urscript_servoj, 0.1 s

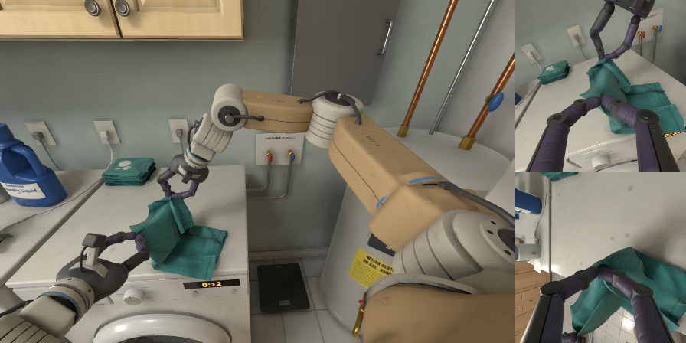R joints 105 40 -94 89 -60 -1 -88, 569 -215 149, 50 32 -80, -49 -66 -57, 0, tips 0 -10 144, 0 5 143. L joints 37 2 -44 107 -23 -54 116, 486 -89 148, 67 -67 -31, -74 -63 -25, 0, tips 0 10 145, 0 -6 144. Torso joints 457. Base. Head -45 31. Camera 90 -65 499, 60 -60 -52, -70 -71 0
servoj([1.8406, 0.6929, -1.6407, 1.5564, -1.0440, -0.0227, -1.5325]) # right
rq_move(255) # right
set_thumb([0.000, -0.010, 0.144]) # right
set_index([0.000, 0.005, 0.143]) # right
servoj([0.6441, 0.0399, -0.7719, 1.8669, -0.4095, -0.9382, 2.0245]) # left
rq_move(255) # left
set_thumb([0.000, 0.010, 0.145]) # left
set_index([0.000, -0.006, 0.144]) # left
set_torso([0.457])
set_base([0.000, 0.000, 0.0000])
set_head([-0.7795, 0.5490])

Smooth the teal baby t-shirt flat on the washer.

servoj([1.8266, 0.6437, -1.6377, 1.4875, -1.0244, -0.0225, -1.5245]) # right
set_thumb([0.000, 0.004, 0.137]) # right
set_index([0.000, -0.015, 0.132]) # right
servoj([0.6406, 0.0309, -0.6862, 1.8293, -0.5001, -0.9109, 2.1036]) # left
set_thumb([0.000, -0.006, 0.136]) # left
set_index([0.000, 0.014, 0.133]) # left
